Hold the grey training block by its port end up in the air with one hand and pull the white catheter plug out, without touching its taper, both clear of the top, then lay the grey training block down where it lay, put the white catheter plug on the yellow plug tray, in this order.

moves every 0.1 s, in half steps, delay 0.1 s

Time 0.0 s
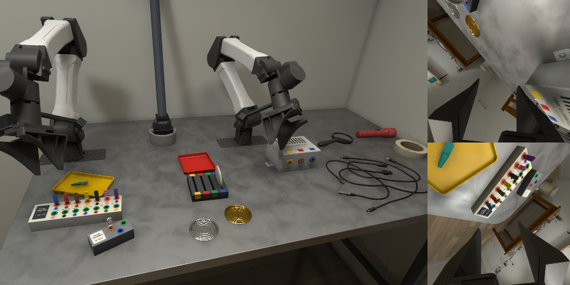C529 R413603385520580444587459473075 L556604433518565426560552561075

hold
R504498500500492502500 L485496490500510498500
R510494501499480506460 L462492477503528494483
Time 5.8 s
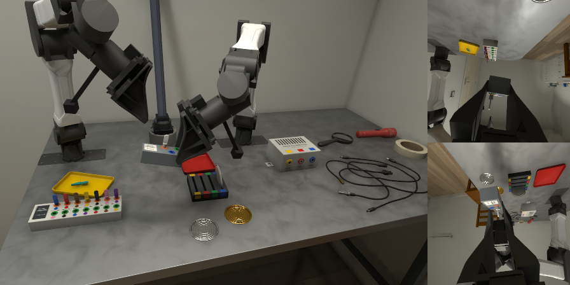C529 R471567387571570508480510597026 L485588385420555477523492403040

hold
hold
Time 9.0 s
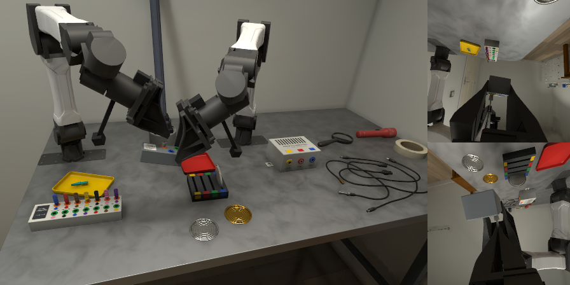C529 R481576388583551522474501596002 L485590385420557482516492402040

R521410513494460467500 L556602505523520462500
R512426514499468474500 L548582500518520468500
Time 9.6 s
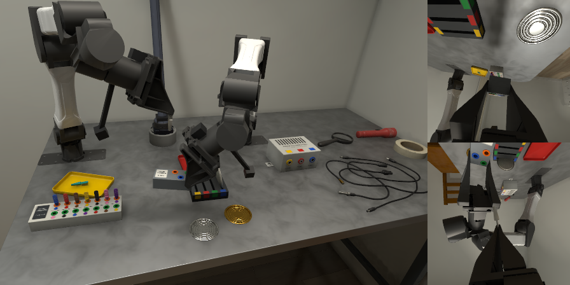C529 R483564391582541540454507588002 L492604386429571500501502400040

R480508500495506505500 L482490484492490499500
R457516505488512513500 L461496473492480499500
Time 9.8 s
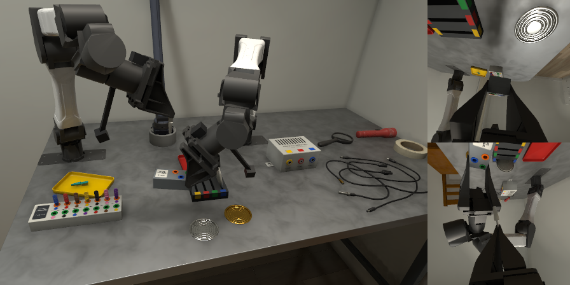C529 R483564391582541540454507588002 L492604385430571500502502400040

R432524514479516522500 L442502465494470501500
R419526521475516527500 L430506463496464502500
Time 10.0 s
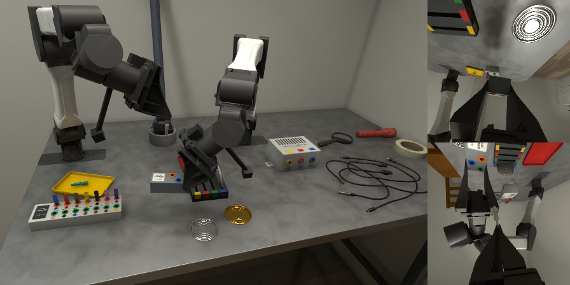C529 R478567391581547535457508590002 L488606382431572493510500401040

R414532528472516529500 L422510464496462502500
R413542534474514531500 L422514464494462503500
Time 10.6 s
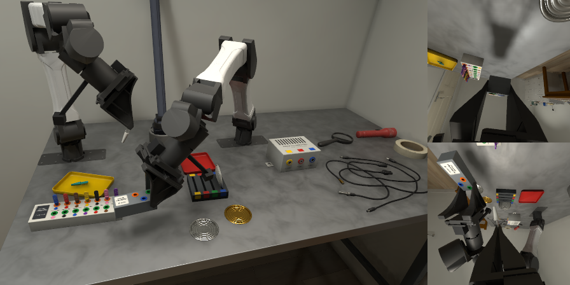C529 R453582401562578508465519592002 L467615372440572465550499413040

R428570528477500538500 L443556471498470502500
R434572528477496538500 L454552476498480502500
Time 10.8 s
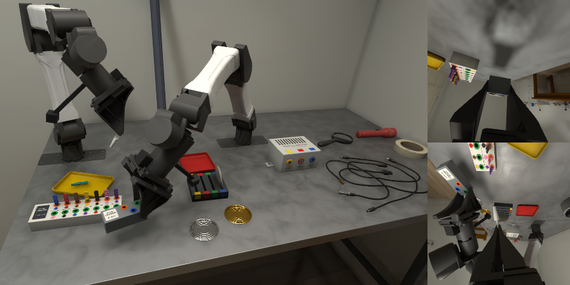C529 R446589403552585502463521590002 L462621370445572458559499420040

R440570527482492536500 L466542482
R447566524484490534500 L474528481494496503500
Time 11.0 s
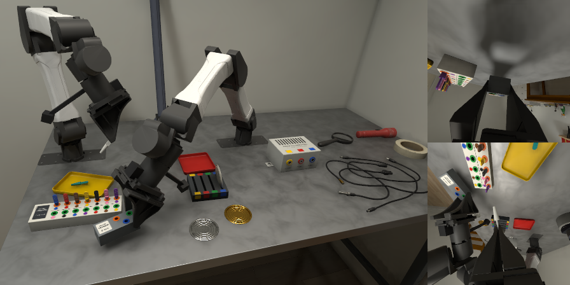C529 R440596406541591497458521588002 L460627369447574458563500422040

R457554519488490531500 L480514482
R470542515491492525500 L488516486496498503500
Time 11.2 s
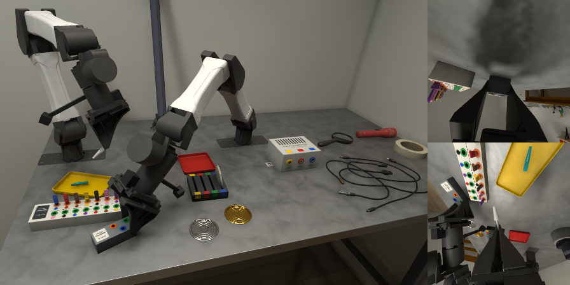C529 R435602408531595494453520586002 L458628368447572456563498422040

R483524506 L491516493
R492512503497498506500
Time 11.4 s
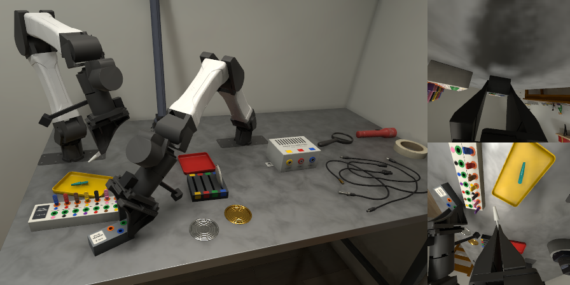C529 R434604408526596493451519585002 L458628367446571455563498422040

hold
hold
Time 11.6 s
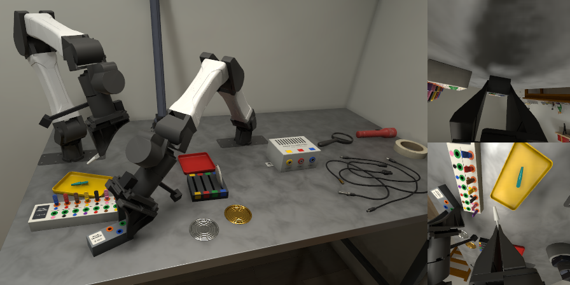C529 R433604409525597493450519585002 L457628367446571455563498422040

R500502502 L500500500500500500500
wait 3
L500502500500500500518
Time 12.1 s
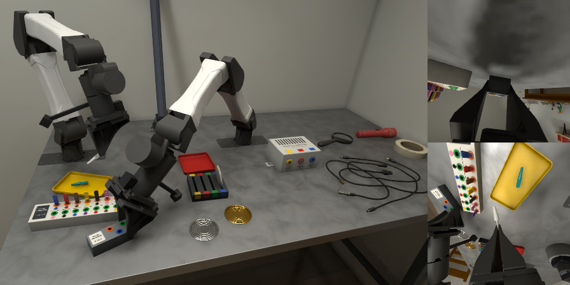C529 R433605409525597493450519585002 L458628367446571455563498422040

hold
hold
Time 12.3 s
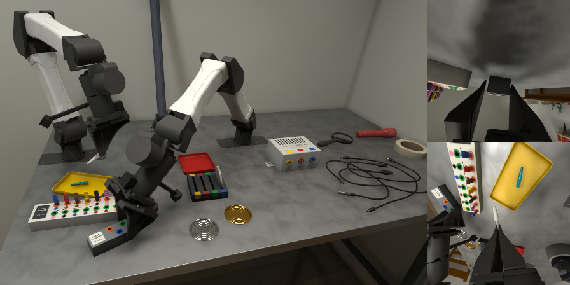C529 R433605409525597493450519585002 L458628367446571455563498422058

hold
R498502500 L498500502
R494512501499496508500 L503496506
R487524505498492516500 L510488513
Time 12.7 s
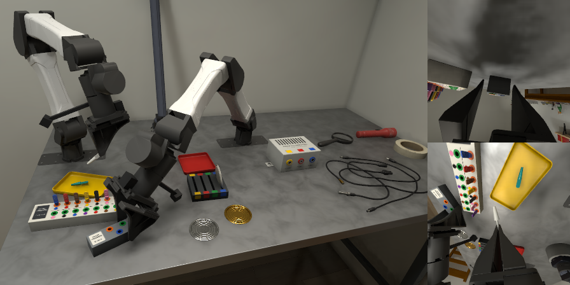C529 R433605409525597493450519585002 L458628367446571455563498422058

R481538508497488526500 L519464524500498500500
R479548510496486532500 L531430528500496500500
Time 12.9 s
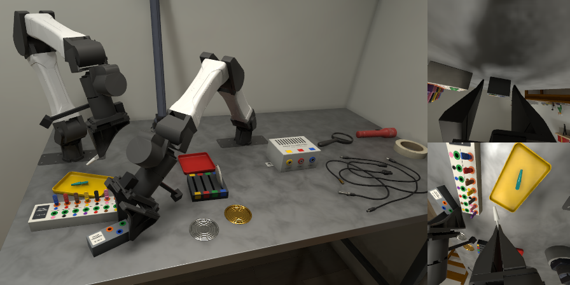C529 R432607409519598493447516583002 L459628368447572455563499423058

R481550508496484534500 L543402527498492502500
R483546504498484534500 L553396525496490502500
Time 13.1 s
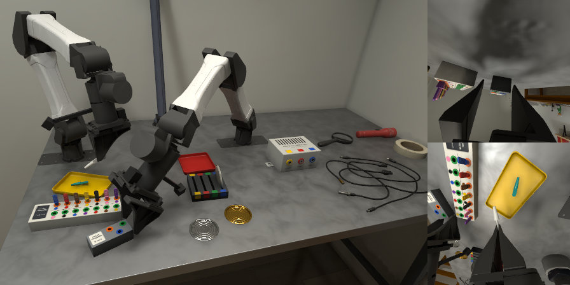C529 R429613410506600492440510579002 L463620372447572454565499424058

R488540503498486530500 L562416520498490502500
R492532501499488524500 L559446513502492500500
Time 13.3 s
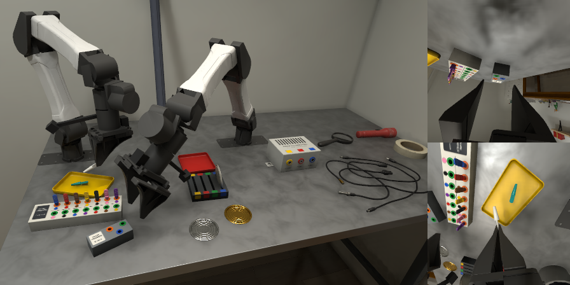C529 R428616411496600492436504577002 L468610373448570451567498426058

R494520501500492516500 L543474509
L521490509502498498500
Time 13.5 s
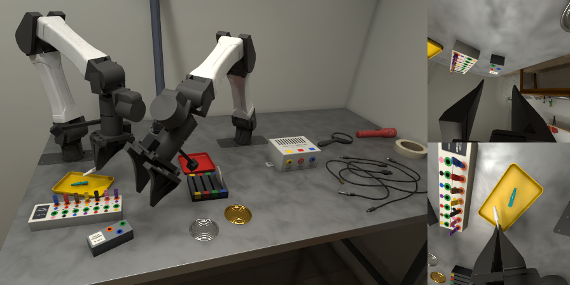C529 R428618411491599492434501575002 L472608374449571451569498427058

L509494507
hold
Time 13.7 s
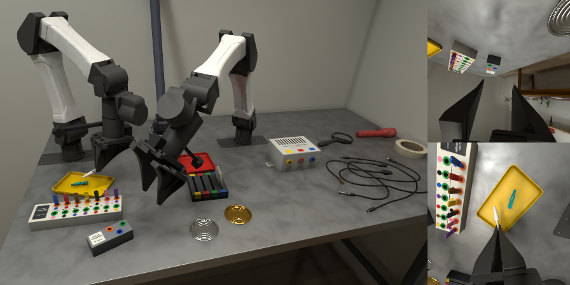C529 R427618411491599492434500575002 L473608374450571451569499427058

R498506500
R496520500502498504500
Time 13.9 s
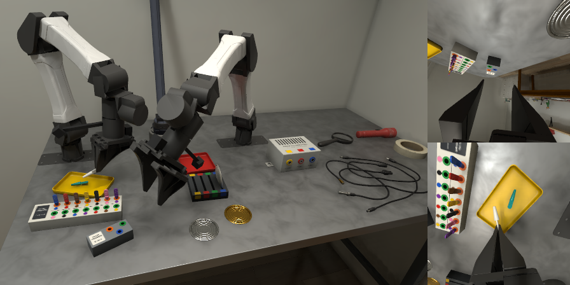C529 R427618411491599492434500575002 L473608374450572451569499427058

R492540499501500506500
R490552499501500506500
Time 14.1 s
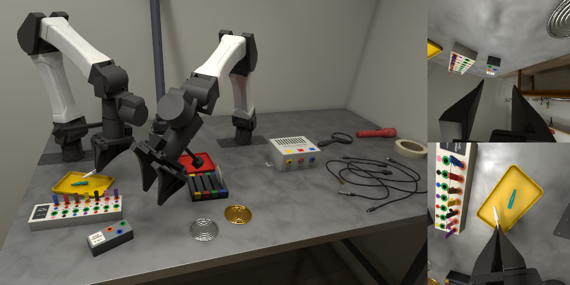C529 R427620411490599492434499575002 L473608374450572451569499427058

R490550499502502504500
R492540497
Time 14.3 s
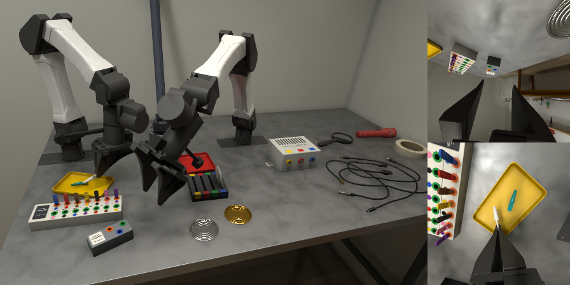C529 R427625411488599493434498575002 L473608374450572451569499427058

R493530495
R494518497
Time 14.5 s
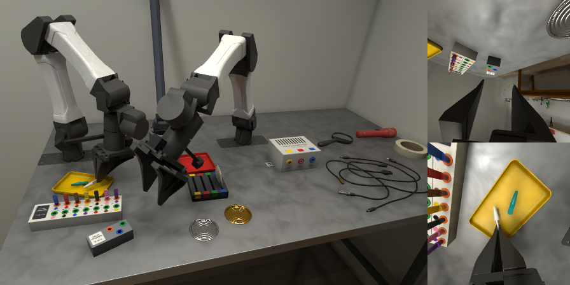C529 R426629410488599493435498576002 L473608374450572451569499427058

hold
hold
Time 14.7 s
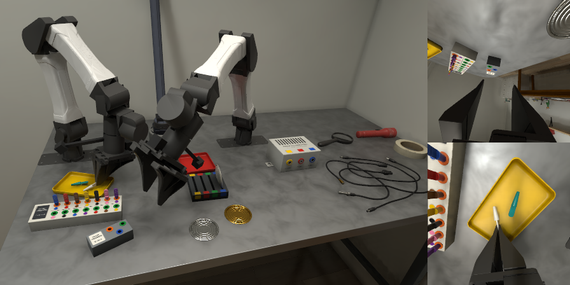C529 R426629410488599493435498576002 L473608374450572451569499427058

R496508500502500502516
hold
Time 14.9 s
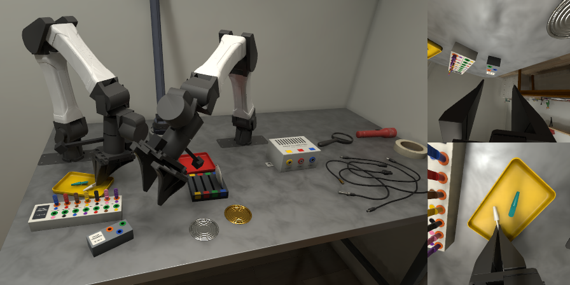C529 R426630410488599493435498576011 L473608374450572451569499427058

hold
hold
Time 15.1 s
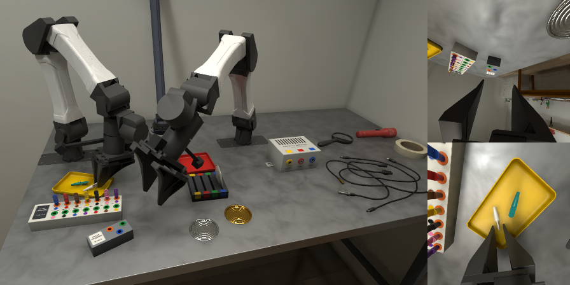C529 R426630410488599493435497576018 L473608374450572451569499427058

R498498502
R500486502
R502470502
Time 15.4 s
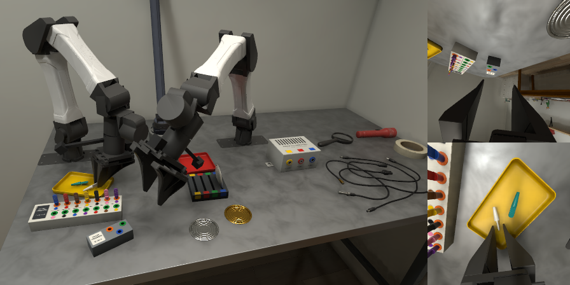C529 R425629411486599494435496576018 L473608374450572451569499427058

R510446503
R514430504496500498500
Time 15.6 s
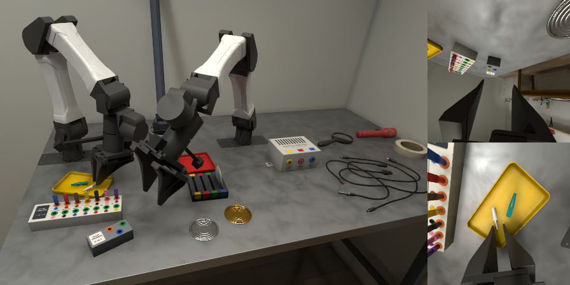C529 R425625411486599494435495576018 L473608374450572451569499427058

R513420506
R509420505
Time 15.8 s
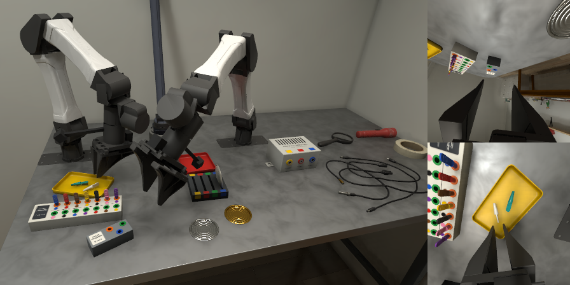C529 R427618411486599493435496575018 L473608374450572451569499427058

R507426505
R506442503
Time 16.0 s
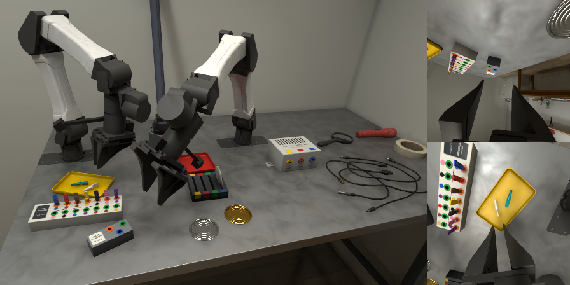C529 R428610412486599493434496575018 L473608374450572451569499427058

hold
R502484500
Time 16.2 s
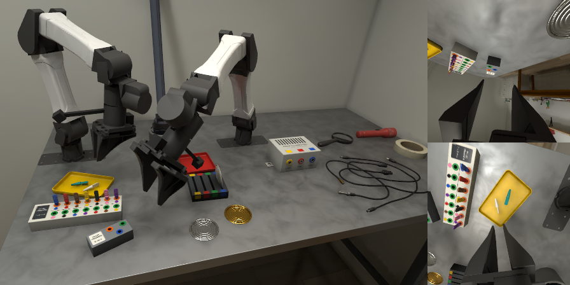C529 R428608412486599493434496575018 L473608374450572451569499427058

R502492500
hold
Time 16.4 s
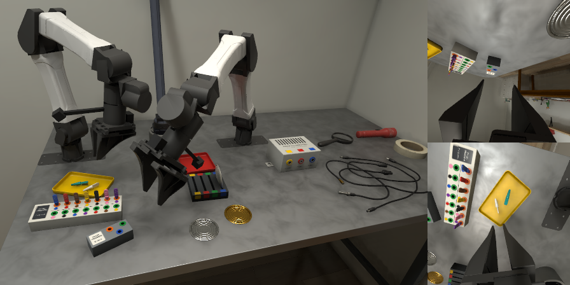C529 R427608412486599494435495575018 L473608374450572451569499427058

hold
hold
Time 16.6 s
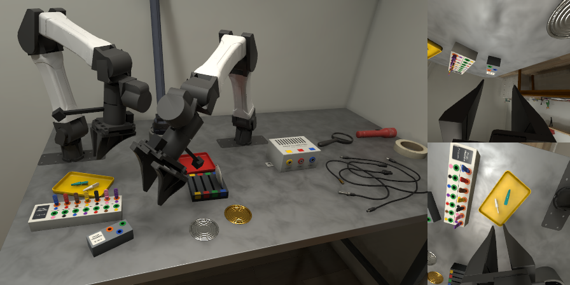C529 R427608412486599494435495575018 L473608374450572451569499427058

hold
hold
